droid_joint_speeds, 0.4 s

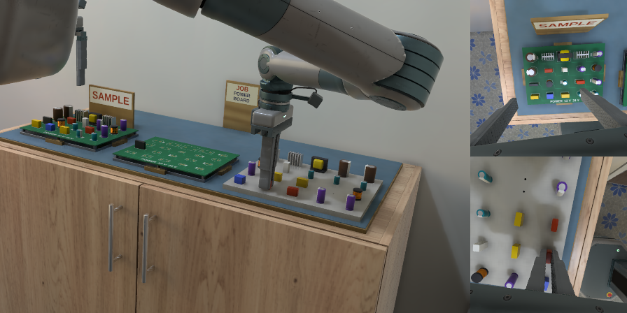R joints 48 60 -68 115 66 -85 -34, 488 -352 40, -1 0 -100, -100 8 1, 10. L joints 66 44 -63 100 74 -102 50, 617 283 169, 0 0 -100, 0 -100 0, 128. Torso joints 777. Base. Camera -573 -622 446, 90 30 -31, 33 -94 8

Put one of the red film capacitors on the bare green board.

[0.17, -0.10, 0.06, 0.09, 0.13, -0.24, 0.13, 0.94, 0.00, 0.00, 0.00, 0.00, 0.00, 0.00, 0.00, 0.00, 0.000, 0.000, 0.000, 0.000]
